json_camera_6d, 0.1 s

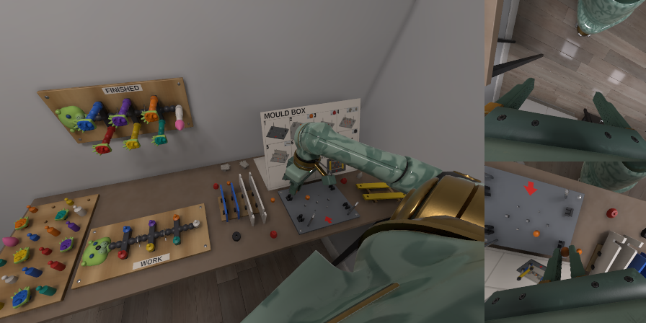R 176 91 592, -1 72 69, -74 46 -49, 15. L -463 451 180, 0 70 71, 47 63 -62, 110. Base. Head -36 44. Camera 580, 0 -72 -70
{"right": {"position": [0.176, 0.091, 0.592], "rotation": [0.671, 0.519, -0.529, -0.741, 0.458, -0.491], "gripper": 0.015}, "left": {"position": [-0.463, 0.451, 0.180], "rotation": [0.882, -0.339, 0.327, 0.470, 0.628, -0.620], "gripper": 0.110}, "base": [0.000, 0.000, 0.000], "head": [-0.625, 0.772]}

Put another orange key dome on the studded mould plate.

{"right": {"position": [0.222, 0.088, 0.615], "rotation": [0.770, 0.447, -0.455, -0.638, 0.536, -0.553], "gripper": 0.010}, "left": {"position": [-0.463, 0.451, 0.180], "rotation": [0.882, -0.338, 0.327, 0.470, 0.628, -0.620], "gripper": 0.110}, "base": [0.000, 0.000, 0.000], "head": [-0.625, 0.772]}
